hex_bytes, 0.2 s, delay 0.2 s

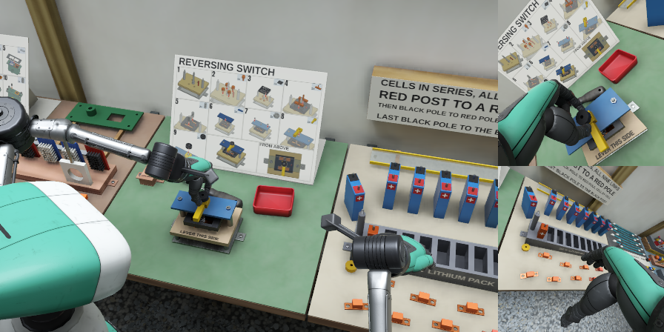R 218 857 585, 0 100 0, 68 0 73, 96, tips 15 -12 123, 21 106 124, 4 106 125, -13 107 122, -28 104 102. L -158 947 895, 1 100 -2, -40 -1 -91, 12, tips 14 -27 124, 15 -64 125, 6 -45 63, -10 -43 56, -22 -42 51. Base. Camera 1926, -4 69 72, 100 5 0

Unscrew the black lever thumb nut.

8008008008008008000008008008008008008008008008008008008008008008007FD7FC8018127FC313FFF800800800800800800800800800800800800800800800800800800
